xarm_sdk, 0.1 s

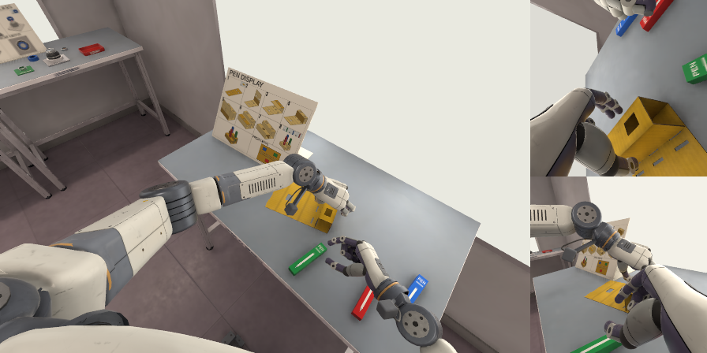R 427 -67 960, 20 80 -57, 92 5 39, 17, tips 15 25 124, 15 69 125, 7 44 74, -10 41 66, -22 39 60. L 603 -55 919, 41 -8 -91, 19 98 0, 68, tips 15 -7 125, 24 -89 125, 7 -91 125, -10 -40 66, -21 -39 59. Camera 125 22 1558, 63 19 -75, 29 -96 0
right.set_servo_cartesian([426.8, -67.1, 959.7, 145.4, -46.0, 119.6])
right.set_gripper_position(147)
right.move_thumb(14.6, 24.7, 124.2)
right.move_index(15.0, 68.8, 125.4)
right.move_middle(6.6, 43.7, 73.7)
right.move_ring(-10.0, 40.6, 66.2)
right.move_little(-21.7, 39.3, 59.8)
left.set_servo_cartesian([602.5, -55.5, 918.8, -179.8, 24.8, 169.0])
left.set_gripper_position(602)
left.move_thumb(15.2, -6.9, 124.7)
left.move_index(23.6, -89.2, 125.4)
left.move_middle(6.5, -90.6, 125.2)
left.move_ring(-9.9, -40.4, 65.9)
left.move_little(-21.1, -38.7, 59.5)

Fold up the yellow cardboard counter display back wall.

right.set_servo_cartesian([426.6, -67.0, 959.7, 145.4, -46.0, 119.7])
right.set_gripper_position(144)
right.move_thumb(14.9, 24.7, 124.0)
right.move_index(14.9, 69.0, 125.1)
right.move_middle(6.5, 43.9, 73.9)
right.move_ring(-10.0, 40.6, 66.3)
right.move_little(-21.5, 39.3, 59.9)
left.set_servo_cartesian([603.2, -55.3, 909.8, -179.8, 24.9, 169.0])
left.set_gripper_position(505)
left.move_thumb(15.3, -10.9, 124.6)
left.move_index(23.5, -85.0, 125.4)
left.move_middle(6.6, -85.8, 125.1)
left.move_ring(-10.0, -40.6, 65.4)
left.move_little(-21.0, -38.7, 58.9)
